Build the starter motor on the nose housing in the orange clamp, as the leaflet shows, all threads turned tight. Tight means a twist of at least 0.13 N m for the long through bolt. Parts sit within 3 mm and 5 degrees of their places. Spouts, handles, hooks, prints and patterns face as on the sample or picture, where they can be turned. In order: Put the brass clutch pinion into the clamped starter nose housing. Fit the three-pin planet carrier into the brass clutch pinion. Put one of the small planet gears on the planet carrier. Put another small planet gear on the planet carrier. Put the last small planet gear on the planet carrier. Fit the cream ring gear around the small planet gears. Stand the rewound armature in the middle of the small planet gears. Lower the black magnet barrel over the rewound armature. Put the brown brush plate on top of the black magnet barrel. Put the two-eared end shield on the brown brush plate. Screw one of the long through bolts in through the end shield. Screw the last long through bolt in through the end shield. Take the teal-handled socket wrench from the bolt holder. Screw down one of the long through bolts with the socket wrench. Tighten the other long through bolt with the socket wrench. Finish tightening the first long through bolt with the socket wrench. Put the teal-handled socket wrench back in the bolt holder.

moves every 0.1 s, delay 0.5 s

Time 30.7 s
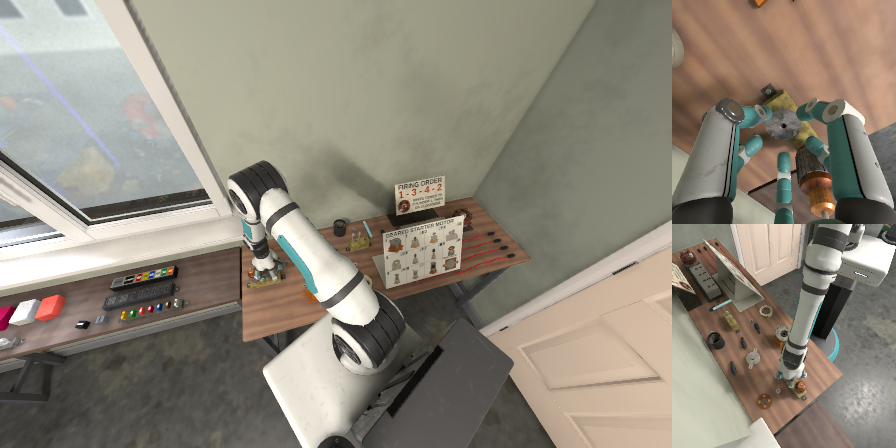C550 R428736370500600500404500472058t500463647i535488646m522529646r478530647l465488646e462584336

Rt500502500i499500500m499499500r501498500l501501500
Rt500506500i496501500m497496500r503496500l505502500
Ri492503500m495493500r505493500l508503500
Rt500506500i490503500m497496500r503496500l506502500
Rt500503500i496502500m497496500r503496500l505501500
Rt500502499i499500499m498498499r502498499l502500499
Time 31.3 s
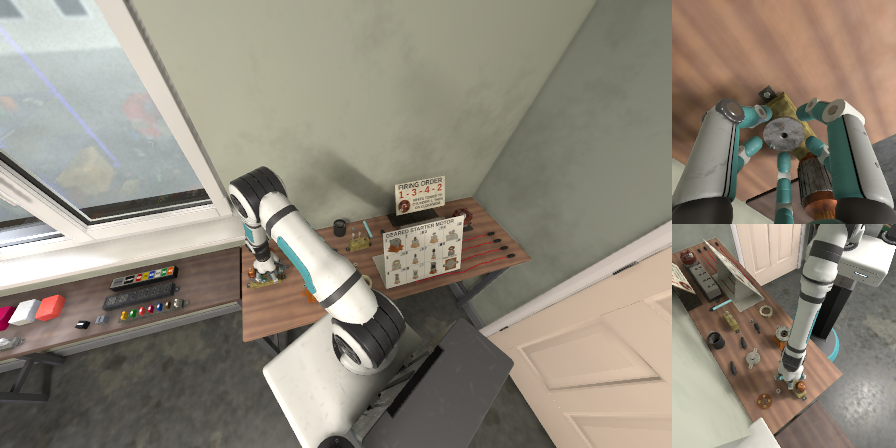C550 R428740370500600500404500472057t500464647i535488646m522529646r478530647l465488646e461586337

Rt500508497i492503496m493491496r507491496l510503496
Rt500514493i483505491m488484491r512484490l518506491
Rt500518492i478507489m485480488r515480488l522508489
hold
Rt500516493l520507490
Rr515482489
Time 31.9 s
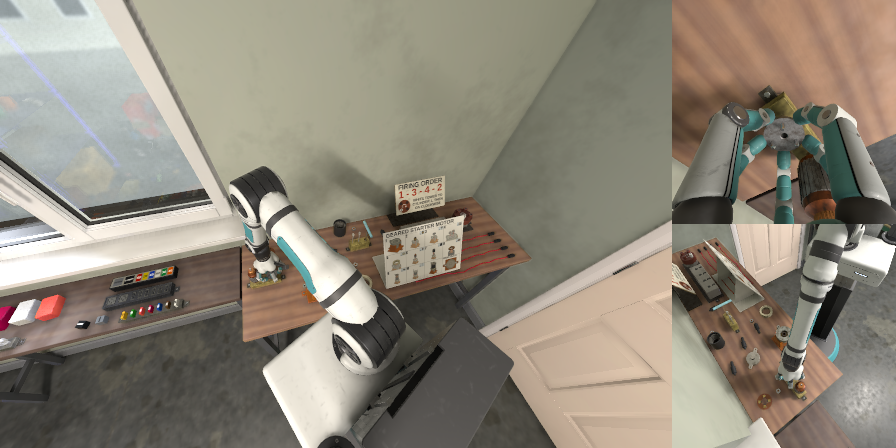C550 R428740370500600500404500472046t500469647i530490646m518525647r482525647l471490647e461586337

hold
R501497500
R501488500
R502478500
R503469499
R506466498499500500500
R513469497i478505490r515483489
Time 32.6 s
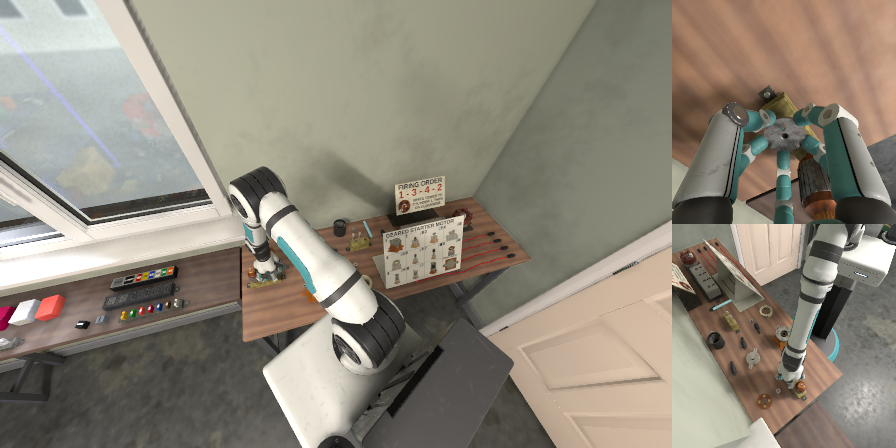C550 R428740370500600500404500472044t500470646i529491646m518524646r482523646l473491646e462586337

R521475495500499500500
R533481492
R543486490
R550490487499500501500
R553492486
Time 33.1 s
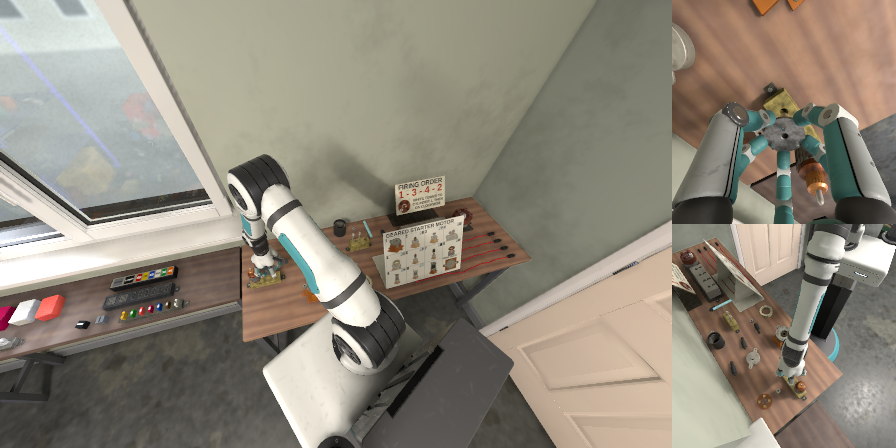C550 R430725369500600500404500472044t500470646i529491646m518524646r482524646l473491646e467574333

R555493486500499500500
R554493486
R550494487
R544495488
R535498491
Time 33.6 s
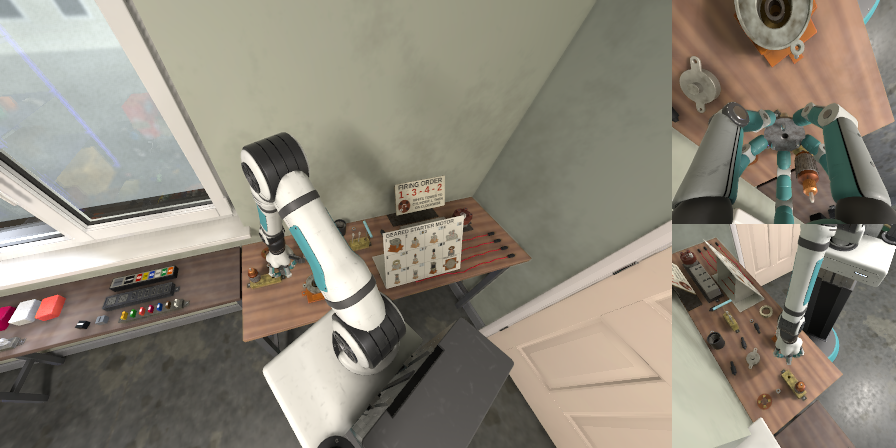C550 R452718364499600500404499471044t500470646i529491646m518524646r482524646l473491646e479562332

R526501493499499500500
R515507496
R507510498
R502507499
hold
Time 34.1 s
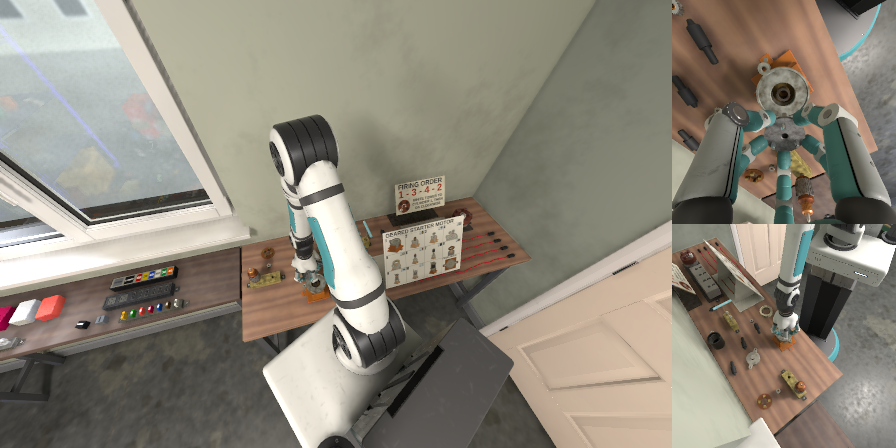C550 R476716358499600500405499470044t500470646i529491646m518524646r482524646l473491646e491556332

hold
Ri478505490m484481488r516483489l519508490
hold
hold
hold
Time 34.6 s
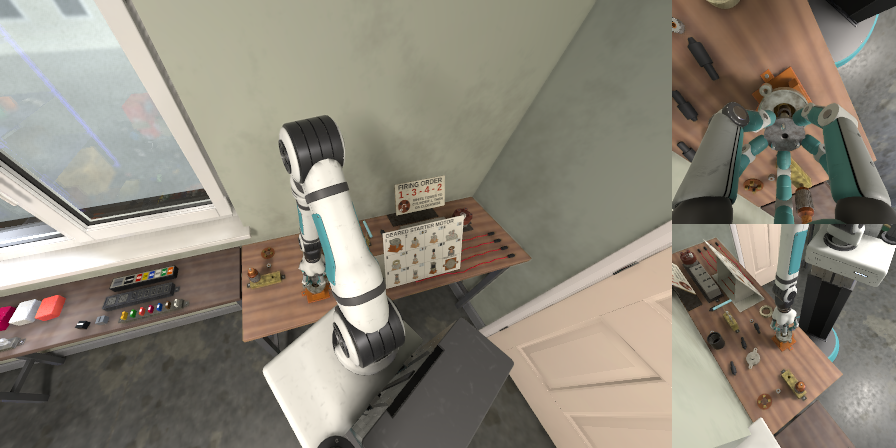C550 R480720356499600499405498469044t500470646i529491646m518524646r482524646l473491646e492558335

hold
R500501500l520506491
R500503500500501499500
R500504500
R501504500
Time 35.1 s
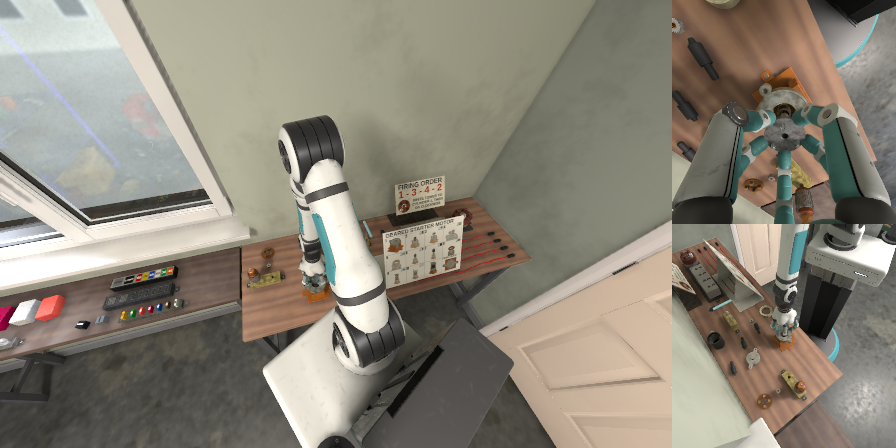C550 R480719356499600499405499469044t500470646i529490646m519524646r483524646l472492646e492558335

R501505499
R501504499
R501502500
Ri479507489m483482487r514482489l520505490
hold
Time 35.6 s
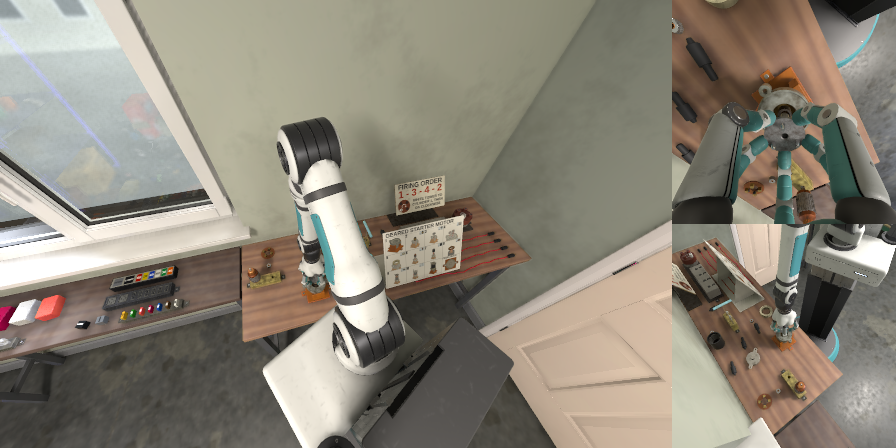C550 R480721357500600499405500470044t500470646i529490646m519524646r483524646l472492646e491559336

hold
R501509499
R501519499
R501521500
R501517500i479505490m485481488r516484489l520508490
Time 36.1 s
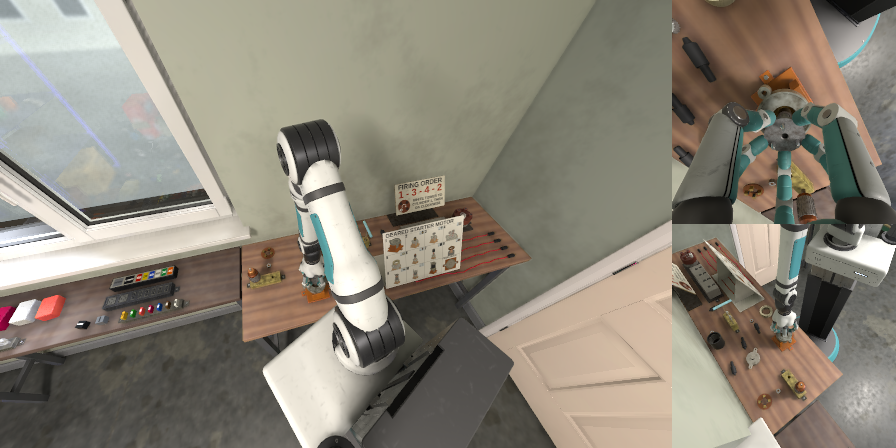C550 R480723357500600499405499470044t500470646i529491646m518524646r482524646l473491646e490561337

R501510499
R501503499501500501500
Ri479506490m486481489r514481489l521507489
R501500500
hold
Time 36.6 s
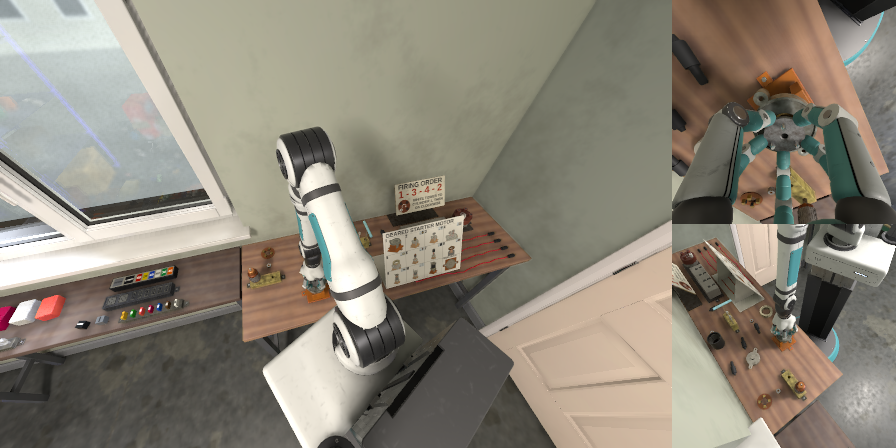C550 R480731357500600499405499470044t500470646i529492646m518524646r482523646l473491646e488568343

hold
Rt500512495i484504493m489486492r511486492l516505492
R501499499500501500500t500504499i494502498m496495498r504495498l506502498
Rt500499500i501500500m501500500r500501500l499500500
R500500500
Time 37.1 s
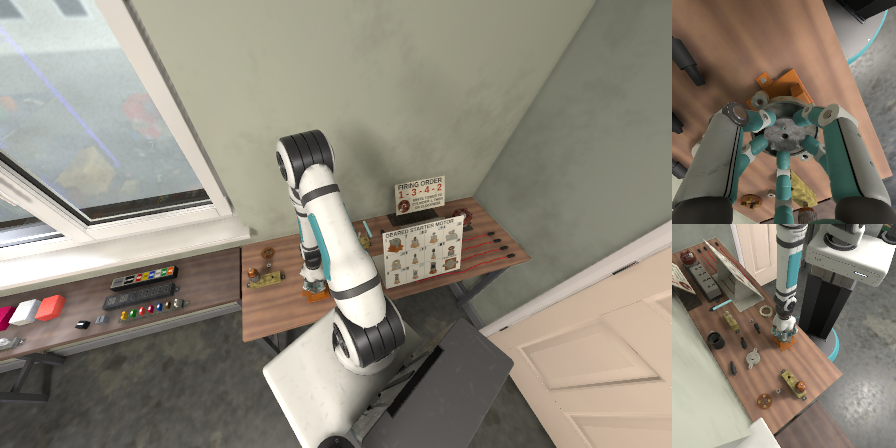C550 R480732357499600500405499470044t500471646i529492646m518524646r482523646l473491646e488568343

R500500500t500499500m501500500r500500499
R501499500t500499500i500499500r499500500l499500500
R501496500t500497500i502499500m501502500r498502500l497499500
R501492500t500494500i505498500m503505500r497505500l494498500
R501487499i505498500
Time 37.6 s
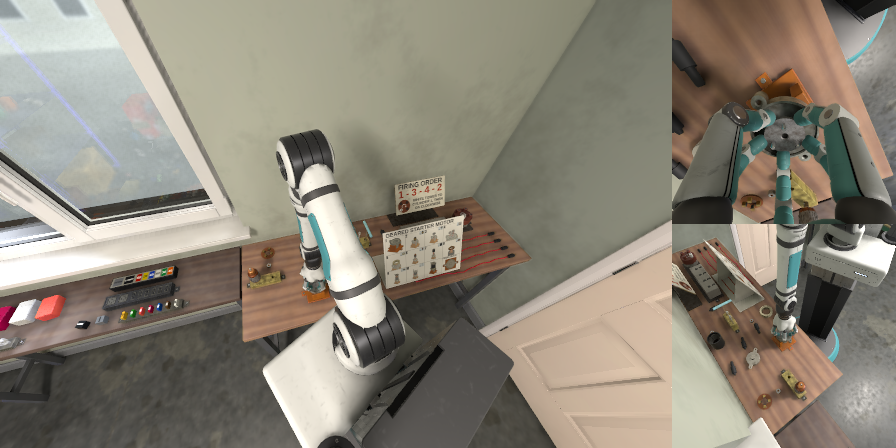C550 R480732357499600500404499471047t500469646i531491646m519526647r481525647l471490646e487568343

R501485499i503498500m502503500
R501490499t500499500r500501500
hold
hold
hold
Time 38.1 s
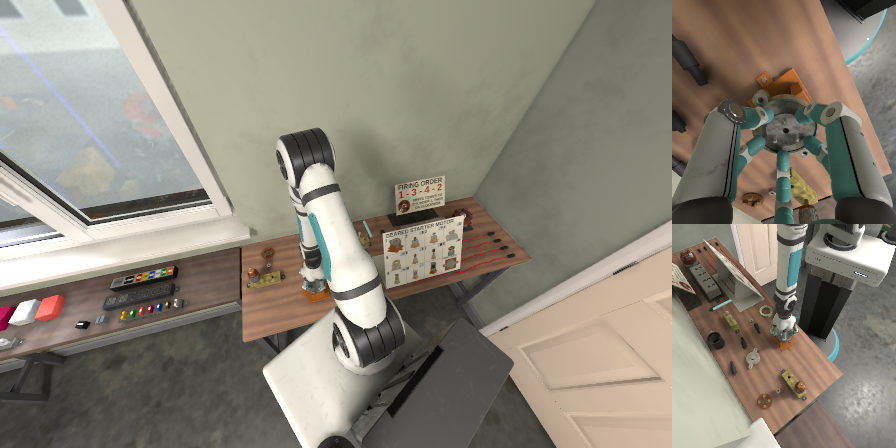C550 R480729357499600500404499471057t500464646i534490646m521529647r478529646l466489646e488566341

R497493502t500503500i497501500m498497500r502498500l503501500
R492488504500499500500t500507500i494502500m496494500r504495500l506502500
R483490508t500510500i491503500m494492500r506492500l509503500
R474495513t500511500i490503500m493491500r507491500l511504500
R465500518500499500500r505493500l508503500
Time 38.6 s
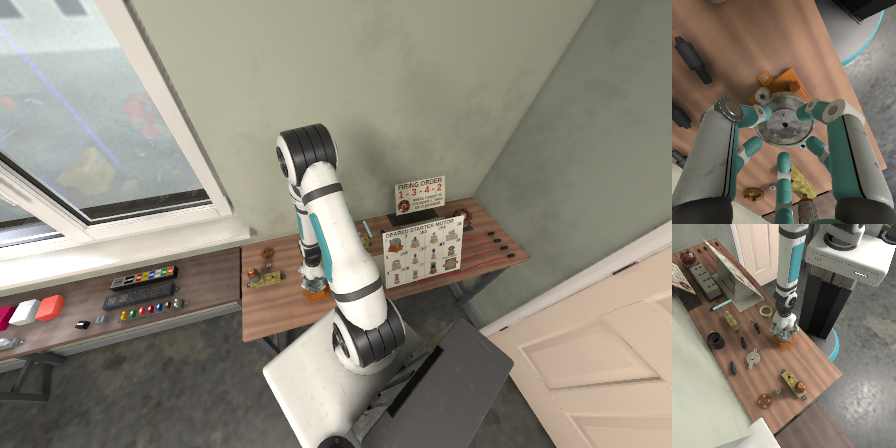C550 R480727357499600500404499471059t500463646i535489646m522530647r478530646l465489646e489564340

R459503520t500504498i494502497m496494497r504495497l506502497
R456506522500499500500t500501500i499500500m499499500r500499500l501500500
R455507523t500502500i498501500m498498500r501498500l503501500
R454507523500499501500t500502501
R454507523i497501501
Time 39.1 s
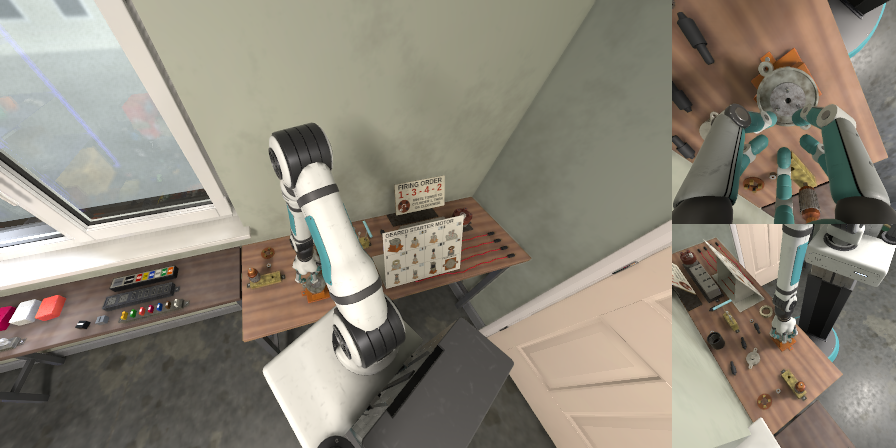C550 R469723362500600500405500469036t500475647i525492646m515521647r485521647l475492647e485563337

R454507523t500505498i494502497m496494497r504494497l507502497
R455508524501499500500t500501500i500500501m500499500r501500500l500500501
R456510523t500501499i498501499m499498499r501499499l502500499
R460513521500499501500t500505497i492502496m495493496r505494496l508502496
R468516516500499501500t500499501i500500501m501502501r499501501l498499501
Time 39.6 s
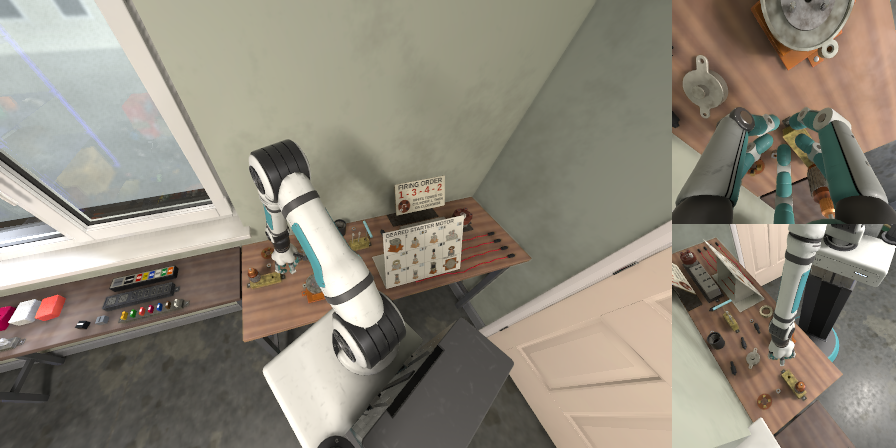C550 R444727374500600499405500468029t500478646i522493646m513518646r487518646l479493646e473574338

R477519512
R487518507501499501500
R495515503t500498501
R500508501l499500500
R501502500500500500500
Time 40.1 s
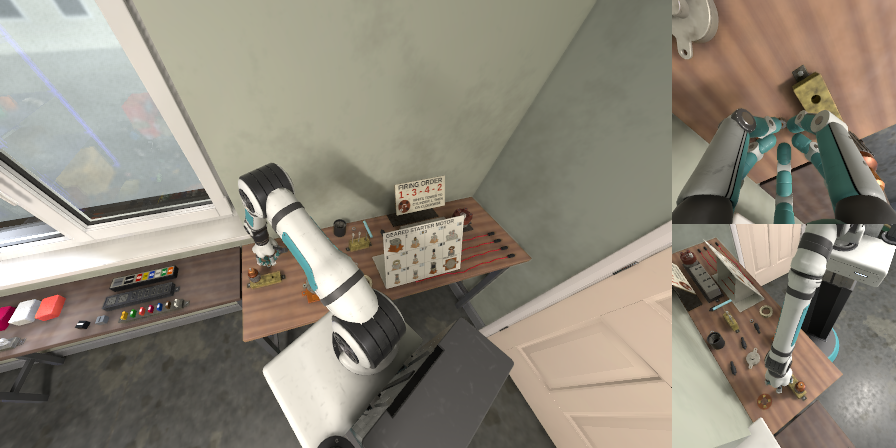C550 R422734386501600499406500466017t500483644i516495644m509512644r491513643l485495644e464590341

hold
hold
hold
hold
hold
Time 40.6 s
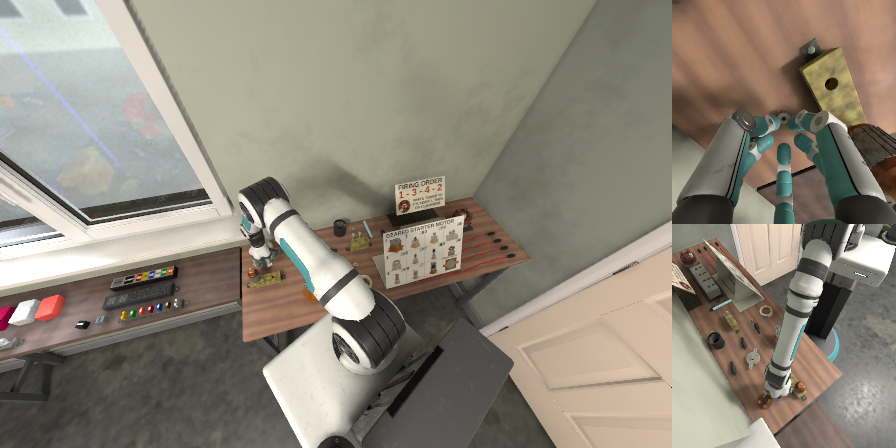C550 R418741388500600500406500465027t500479647i520494647m512517646r488517646l480493647e461597342

R502511500
R503522500
R503525499
R501519500
R501511500
R501503500
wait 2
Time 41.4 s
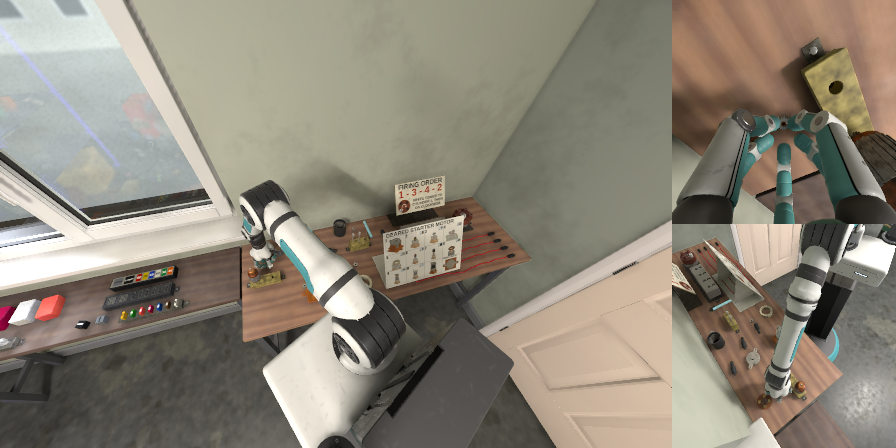C550 R418747388501600500406500465027t500479647i520494647m512517646r488517646l480493646e460603343

Rt500502500i498501500m500499500r500499500l501500500
Rt500505500i495502500m497496500r502496500l505502500
Rt500505500m495493500r505494500l508503500
Rt500505500i495502500m497496500l505502500
Rt500505500i494502500m497496500l505502500
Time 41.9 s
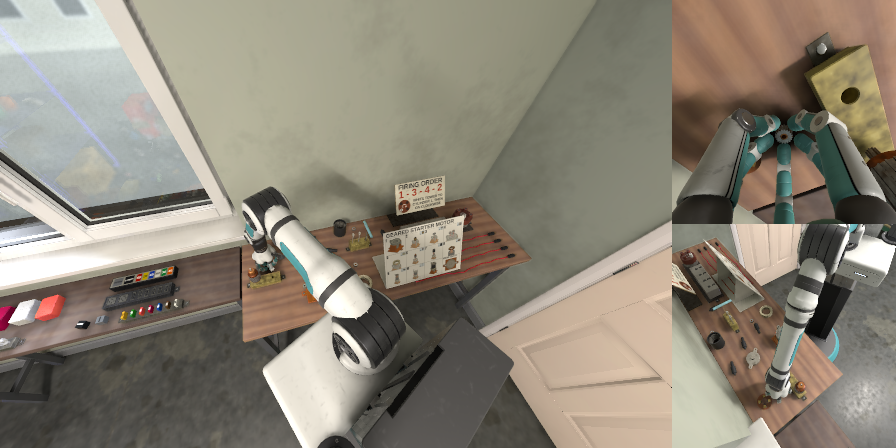C550 R418751388500600500406500465027t500479647i520494647m512517646r488517646l480493646e460606344

Rt500503499i496501498m498497498r502498498l504501498
Rt500506496i490503494m494492494r505492494l510503494
Rt500510493i485504489m491487490r509487490l515504490
Ri484505490m490487490l515505490
Rm491488492l514505491
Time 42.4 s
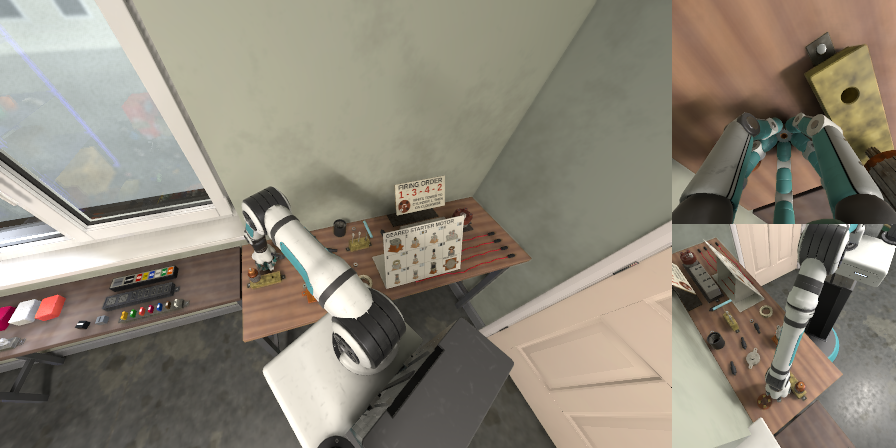C550 R418751388500600500406500465017t500484647i516495648m510514647r490514647l484495647e460606344

hold
Ri485504491r509489492
hold
R501497500
R502489500500501501500
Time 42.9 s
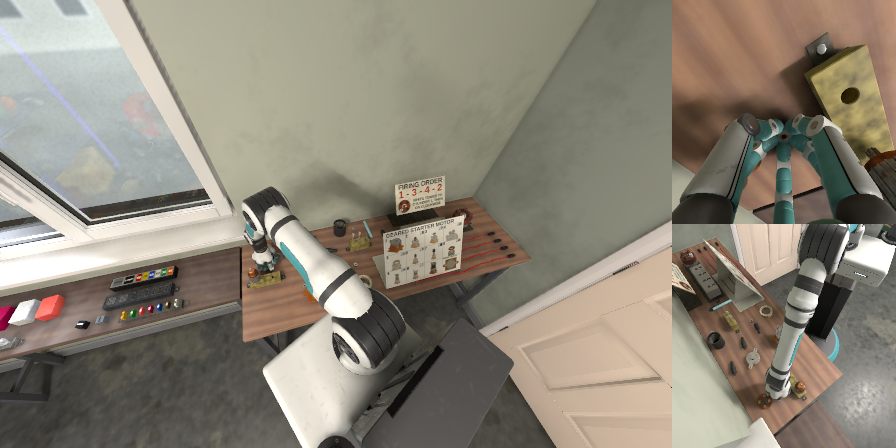C550 R418751387500600500406500465015t500485646i515496646m509512646r491512646l486495646e460606344

R503479499500503501500
R509473496500505500500
R516473493500505500500
R527475488500505500500
R536477484500506500500i485503491l513506492
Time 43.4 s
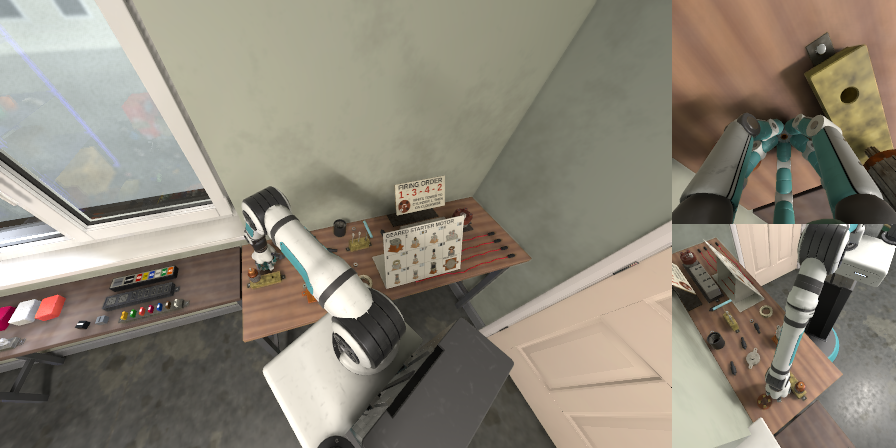C550 R419750387500600500406500466015t500485646i515496646m509512646r491512646l486495646e460604343

R543481481500506500500
R547484479499506500500
R548485478499506499500
R549485479500507499500
R549486478500507500500
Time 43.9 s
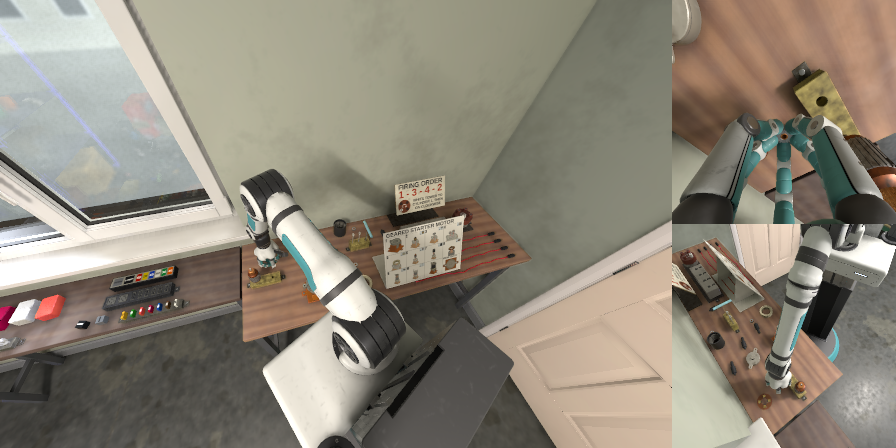C550 R429736383499600500403500475015t500485646i515496646m509512646r491512646l486495646e466587341

R548486478500506500500
R547487479500506499500
R545488480499506499500
R539492482499506500500
R532496485500506500500i485504491m490489491r508489493
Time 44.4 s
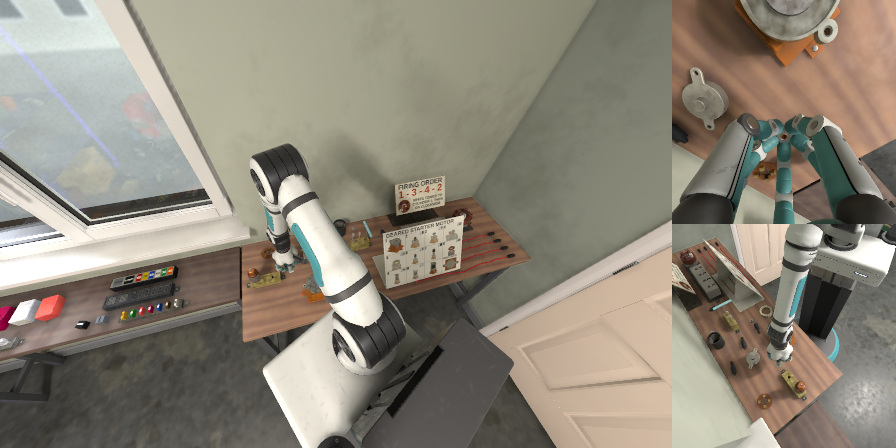C550 R454729372499600500401499487015t500485646i515495646m509512646r491512646l486496646e477572340

R523501490500505500500
R514504494500504499500
R507504497500503499500
hold
hold
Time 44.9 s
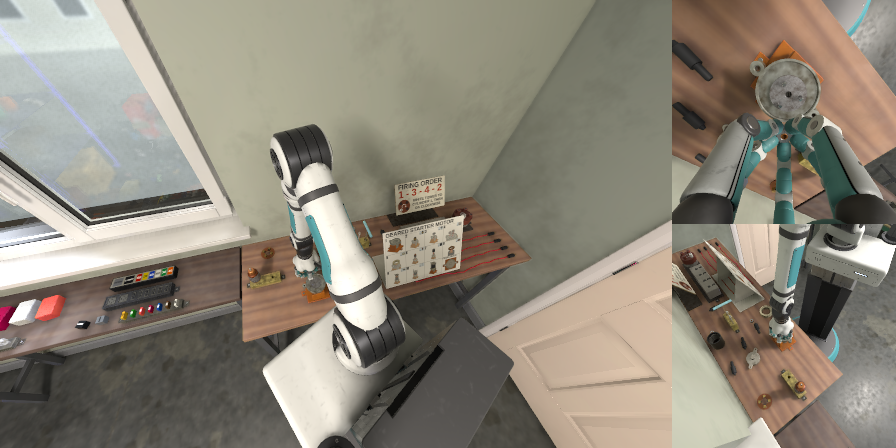C550 R475724362499600500400499498015t500485646i515495646m509512646r491512646l486496646e488563339

hold
R501499499
hold
hold
hold
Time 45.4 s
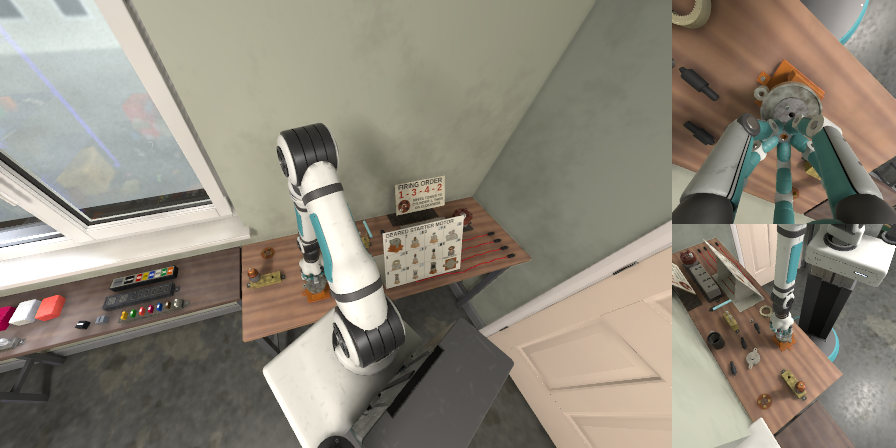C550 R479725360500600500400500503015t500485646i515496646m509512646r491513646l486496646e489563340

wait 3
R501500500
R501503500500501500500
R501505500499502500500
R501505499
R501505499
R501505500
R501505500
R501505500
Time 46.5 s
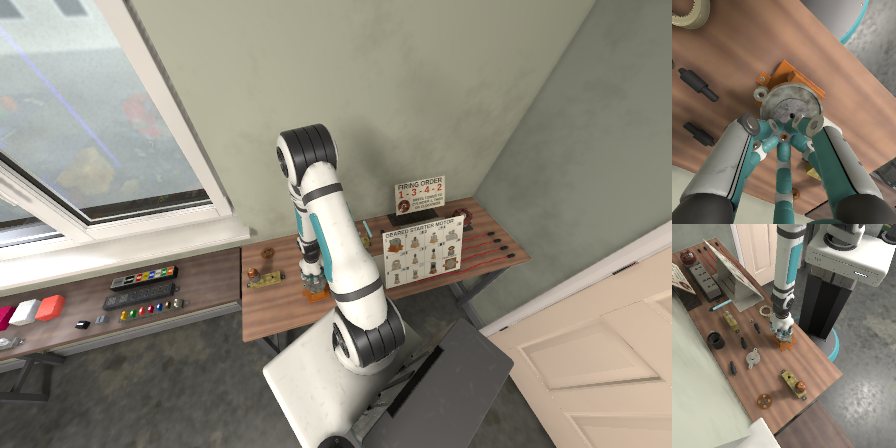C550 R479727360500600499400500504015t500485646i515496646m509512646r491513646l486496646e489565341

R500504499
Rr509488492l514505492
hold
hold
Rt500505498i492502496m495494496r505494496l508503496
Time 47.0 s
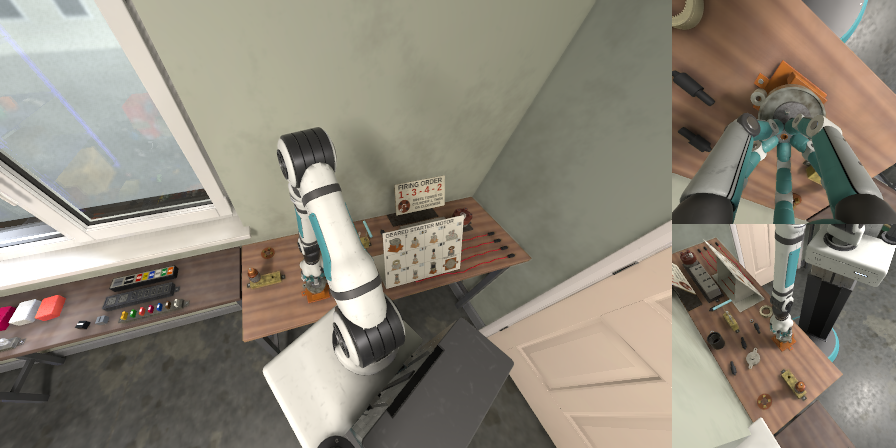C550 R479730360500600499400500504015t500485646i515496646m509512646r491513646l486496646e488567343

R501498500t500501500i499500500m500499500r501499500l501500500
R501499500t500499500i501500500m500501500r500501500l499500500
Rm500501500r500501500
Rt500499499i500500499m500501499r499501499l499500499
R501498499i501499499
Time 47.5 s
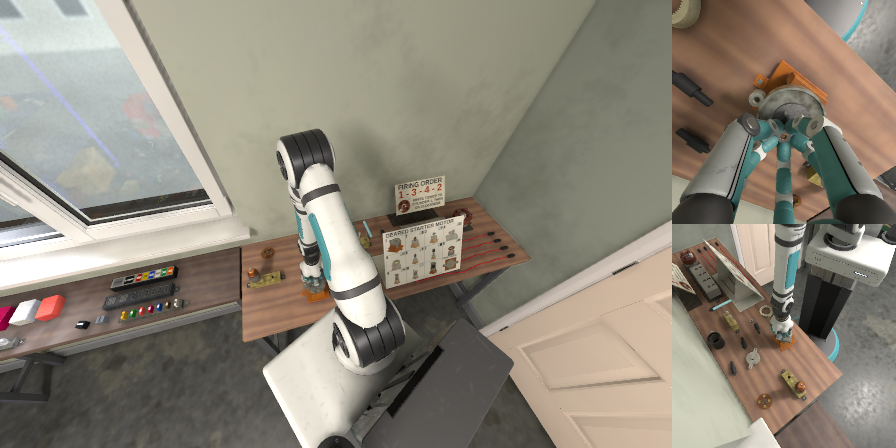C550 R479730360500600499400500504015t500485646i515496646m509513646r491513646l486495646e488568343

R501497499t500497499i502499499m501502499r498502499l498499499
R501495500t500498500r499502500
R501492500m501501500r499501500
R501490500i502499501m501501501r500501501l498500501
Rt500499501m501501501r500501501l498500501
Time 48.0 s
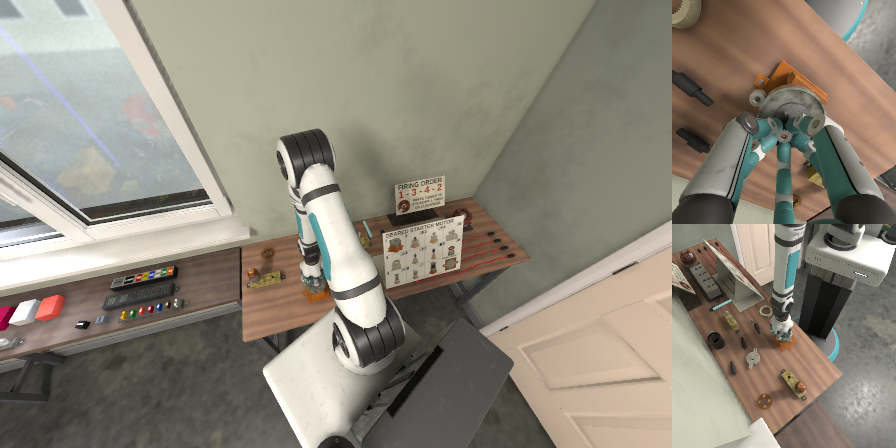C550 R479730360500600499400500504020t500483646i517495646m510514646r489514646l484495646e488567343

R501498499
hold
hold
R504494502500504501500t500497500i503499500m503503500r498503500l497499500
R508489504501508501500t500493500i507498500m505506500r496505500l493498500
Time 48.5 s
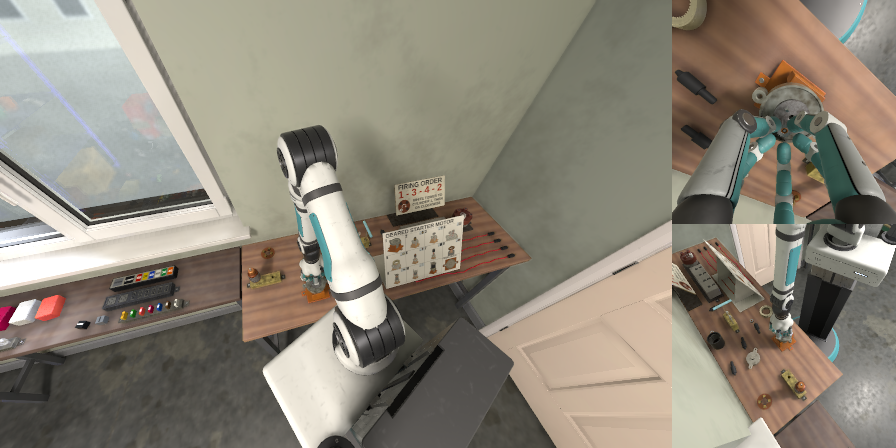C550 R479727360500600499400500504024t500480646i519494646m511516646r488516646l481494646e489565341

R516490509501510500500t500490500i509497500m506508500r494508500l491497500
R523497513500510500500
R530503519500511500500t500496500r497504500
R536508522500511500500
R540511525500511500500
R543513526500512500500
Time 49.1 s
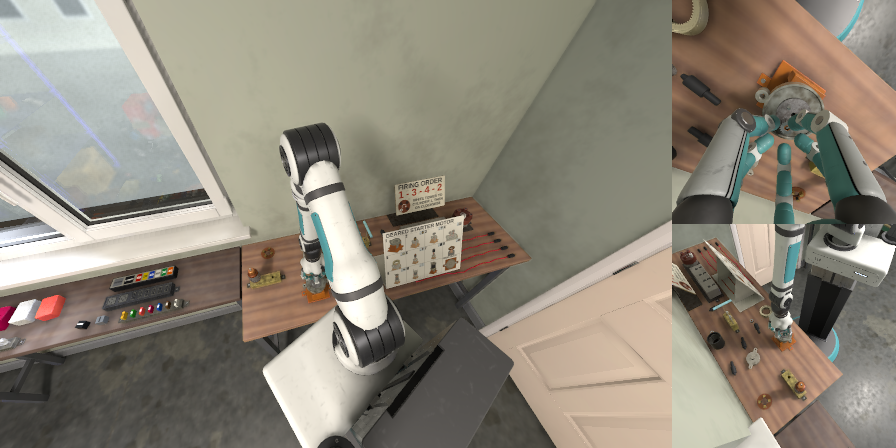C550 R481724362499600500401499512033t500475647i523493646m514520646r486520647l477493646e493562340

R543513527500512499500
R543513527500512499500
R542513526501512500500
R540513524501512500500
R534513521500511499500
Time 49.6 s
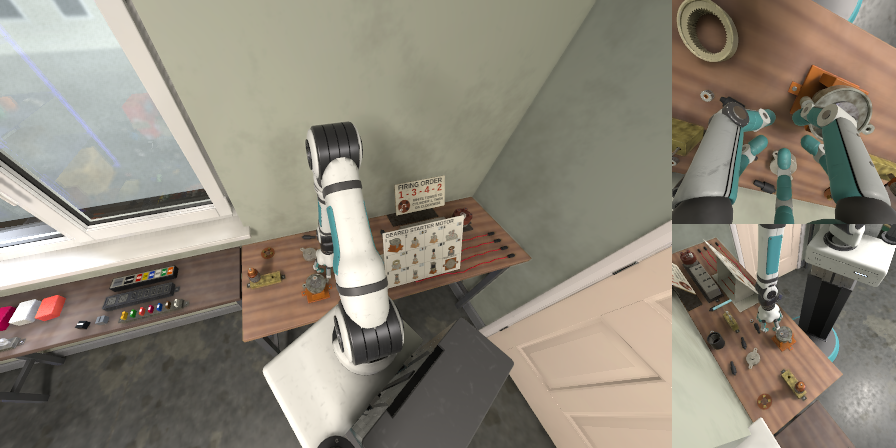C550 R499728373499600500405499532045t500470647i529491647m518525646r482525647l471491646e506567349

R527513517500510499500
R518512511501509500500
R511511505501509500500
R505506501
hold
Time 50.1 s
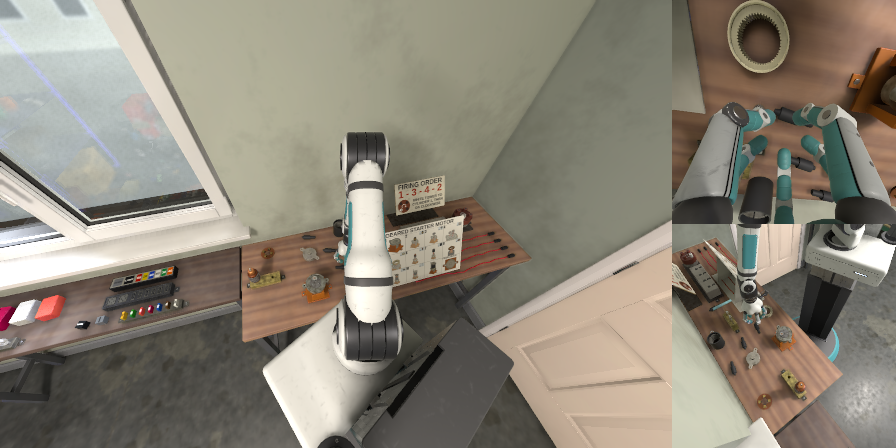C550 R520735387499600500415499552045t500470647i529491647m518525646r482525647l471491646e521577356

R499499499
hold
hold
hold
hold
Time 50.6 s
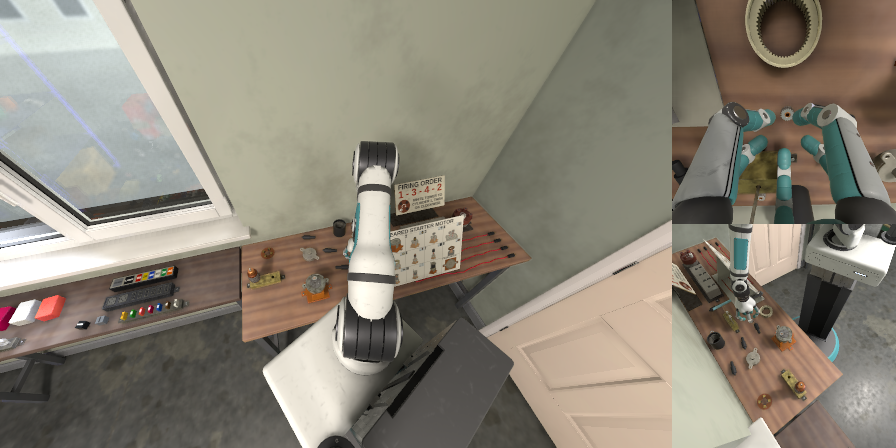C550 R527741392499600500422500563045t500470647i529491647m518525646r482525647l471491646e525582358

R500499498
hold
hold
R500499499
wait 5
R500511498
R501522498
R501524499
R500519499
R500511499
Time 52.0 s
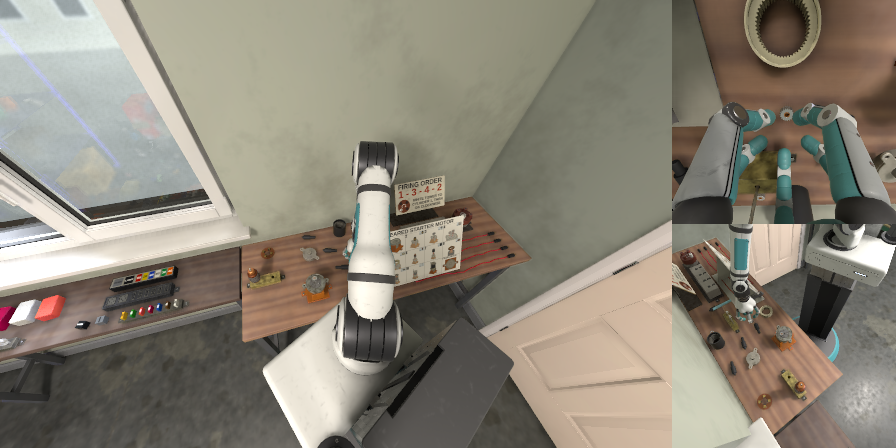C550 R527741392499600500422500563045t500470647i529491647m518525646r482525647l471491646e525582359

hold
hold
hold
Rt500502500i498500500m499499500r501499500l501500500
Rt500506500i495501500m497496500r503496500l505501500
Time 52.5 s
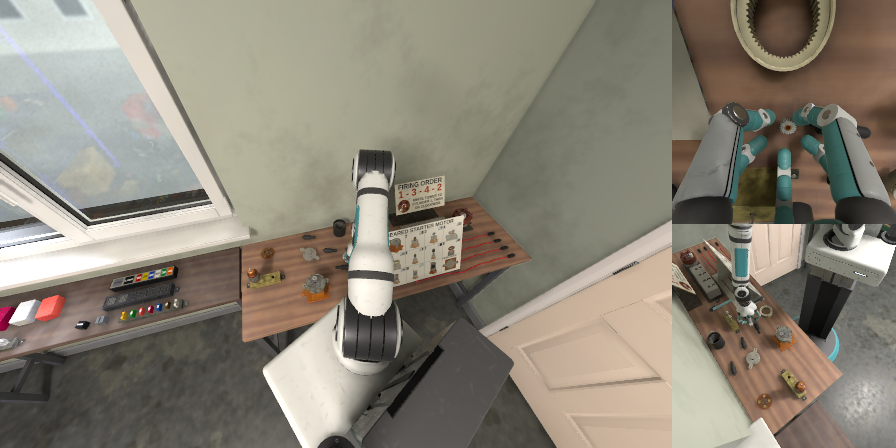C550 R527751391499600500422500563045t500470647i529491647m518525646r482525647l471491646e525591362

Rt500509500i492502500m495494500r505493500l508502500
Rt500511500i490503500m494492500r506491500l510503500
Rt500511500i489504500m493491500r507490500l511504500
Rt500511500i488504500m493490500r507490500l512504500
Rt500506500i494502500m497496500r503495500l505502500
Rt500501499i499500499m500499499r501499499l506502499
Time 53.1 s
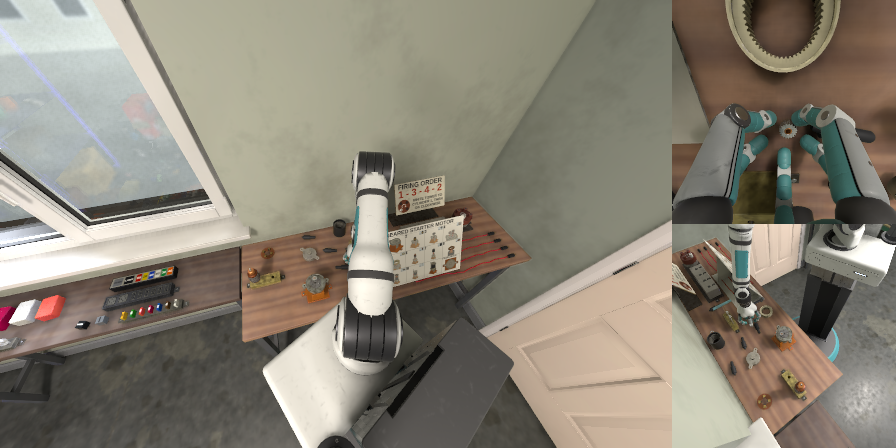C550 R527751392499600500422500563037t500475647i525492647m516522646r484522647l475492647e525591362

Rt500505497i493502496m496494496r505494496l506502497
Rt500510494i487504492m492489493r509489492l511503493
Rt500511494i484505491m491487492r509487492l512504492
Rt500509496i487504493m493490494r507490494l509503494
Ri487503493
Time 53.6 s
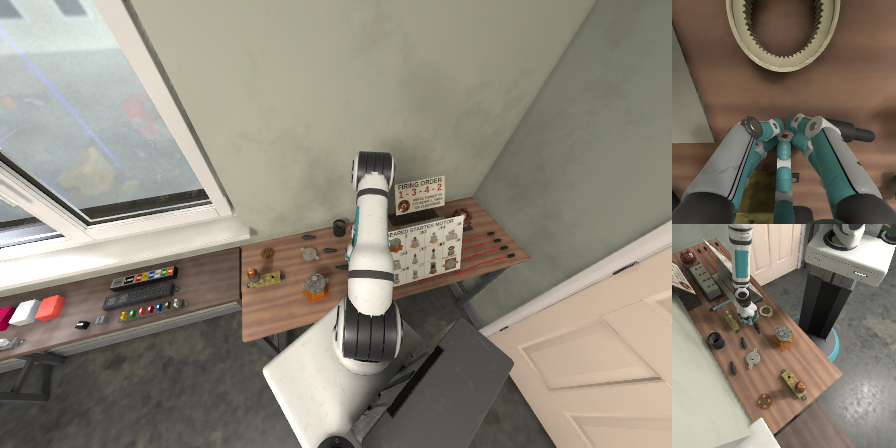C550 R527751392499600500422500563018t500485648i516495648m510515648r490514648l485495648e525591362

Rt500508496r508491494
hold
R500497499
R500489498500501500500
R498479497
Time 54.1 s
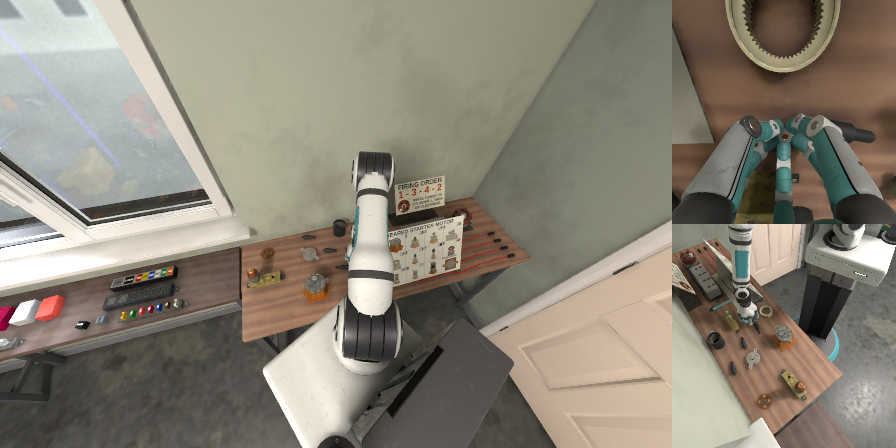C550 R527751391499600500422500563015t500486647i516496647m510514647r491512647l487496646e525591362

R493472493
R487470489
R478473481
R470476474500501500500
R463479468t500509495r509491493
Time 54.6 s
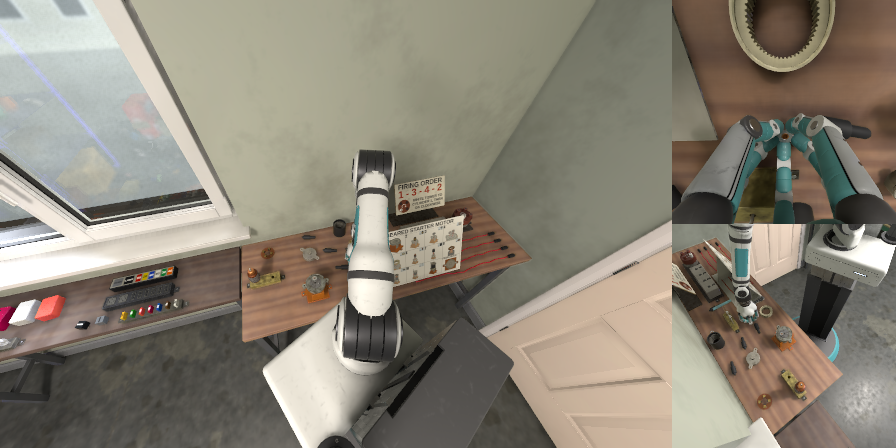C550 R527747391499600500423500564015t500486647i516496647m510514647r491512647l487496646e525587361

R460482466
R460483466
R460483466i485503492m492489492r510490492l510503494
R461483466500501501500t500511494i484504491m491487491r510489491l511504493
R463485468i482504490m490486491r511488491l513504493
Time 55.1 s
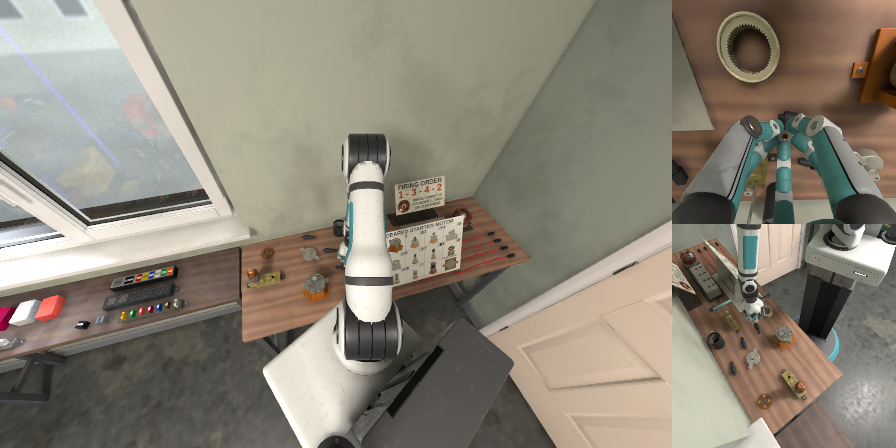C550 R514733381500600500423500564015t500486647i516496647m510514647r491512647l487496646e515572353

R468489472499501500500t500512493
R474493477499501500500l512504493
R482499484
R490504490t501508495i487503493m492490493r508492494l508502495
R496504496
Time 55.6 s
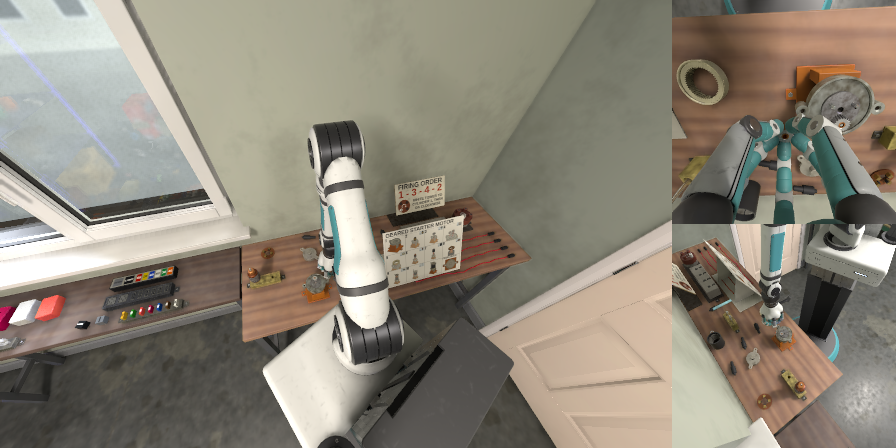C550 R493725363500600501424499565015t500486647i515495647m510513646r491512646l487496646e500562343

R499501499l508502496
Rm492491494
hold
hold
hold
